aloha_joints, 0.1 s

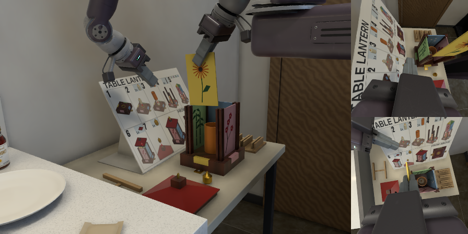R joints -56 22 27 113 69 -25 -32, 364 105 323, 56 12 -82, 25 -97 3, 6. L joints 20 63 -1 92 -125 -58 29, 492 180 263, 4 -72 -69, -100 -6 0, 0. Torso joints 909. Base. Camera -243 681 387, 75 -60 -26, -63 -78 -3
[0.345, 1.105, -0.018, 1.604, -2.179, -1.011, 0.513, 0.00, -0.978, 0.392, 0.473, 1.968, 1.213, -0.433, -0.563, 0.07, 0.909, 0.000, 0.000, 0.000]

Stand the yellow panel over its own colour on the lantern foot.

[0.346, 1.105, -0.018, 1.604, -2.179, -1.011, 0.513, 0.00, -0.981, 0.395, 0.487, 1.962, 1.197, -0.438, -0.543, 0.00, 0.909, 0.000, 0.000, 0.000]
